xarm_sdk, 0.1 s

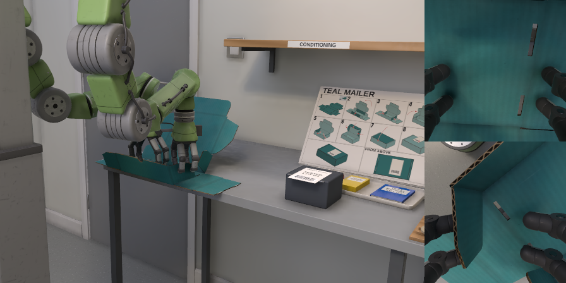R 407 -119 841, 0 0 -100, 62 79 0, 50, tips 18 -33 132, 18 33 132, -18 32 131, -18 -33 131. L 460 78 817, 2 -1 -100, -1 100 -1, 92, tips 18 54 146, 18 -53 147, -18 -54 146, -18 54 146. Base. Camera -557 -908 1211, 79 57 -22, 58 -81 2
right.set_servo_cartesian([406.5, -118.7, 840.7, 180.0, 0.1, 141.9])
right.set_gripper_position(337)
right.move_thumb(18.4, -33.1, 131.8)
right.move_index(18.4, 32.9, 131.5)
right.move_middle(-18.4, 32.2, 131.0)
right.move_ring(-18.4, -32.9, 131.2)
left.set_servo_cartesian([460.4, 78.2, 817.1, -179.5, 0.9, -179.2])
left.set_gripper_position(618)
left.move_thumb(18.5, 54.1, 146.5)
left.move_index(18.4, -53.5, 146.7)
left.move_middle(-18.4, -54.3, 146.4)
left.move_ring(-18.4, 53.8, 146.2)
base.move(0.0, 0.0, 0.0)

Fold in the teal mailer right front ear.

right.set_servo_cartesian([411.7, -96.4, 839.6, 180.0, 0.1, 161.4])
right.set_gripper_position(331)
right.move_thumb(18.4, -32.6, 131.0)
right.move_index(18.4, 33.4, 131.4)
right.move_middle(-18.4, 31.6, 130.7)
right.move_ring(-18.4, -32.3, 131.6)
left.set_servo_cartesian([454.7, 80.2, 799.3, -180.0, 0.2, -180.7])
left.set_gripper_position(622)
left.move_thumb(18.7, 54.0, 146.6)
left.move_index(18.4, -53.7, 148.5)
left.move_middle(-18.4, -54.9, 146.1)
left.move_ring(-18.4, 45.7, 147.7)
